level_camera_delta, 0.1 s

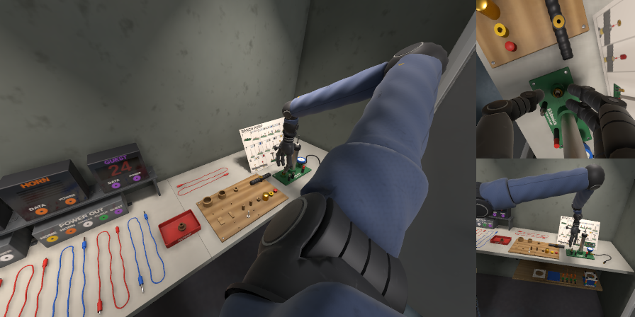R 275 615 839, -1 100 0, -21 0 98, 40, tips 0 -32 176, 15 31 178, -15 30 178. Base. Head -57 33. Camera 701, 0 55 83, 100 0 0

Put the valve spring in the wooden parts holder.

R505502507501502499501t500500500i500500500m500501500 B500500500
